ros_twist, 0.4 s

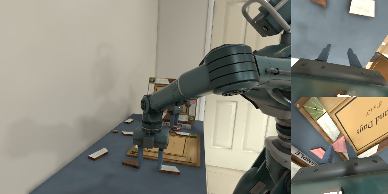R 447 -278 63, 4 11 -99, 36 93 12, 39. L 461 253 86, 0 0 -100, -100 0 0, 54. Base. Camera 326 866 430, 25 -95 -18, -97 -26 4

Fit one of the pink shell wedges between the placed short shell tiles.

right_twist: {linear: {x: 0.018, y: 0.016, z: -0.040}, angular: {x: 0.02, y: -0.02, z: 0.78}}
right_gripper: {position: 0.030}
left_twist: {linear: {x: 0.000, y: 0.000, z: 0.000}, angular: {x: 0.00, y: 0.00, z: 0.00}}
left_gripper: {position: 0.054}
cmd_vel: {linear: {x: 0.000, y: 0.000}, angular: {z: 0.000}}
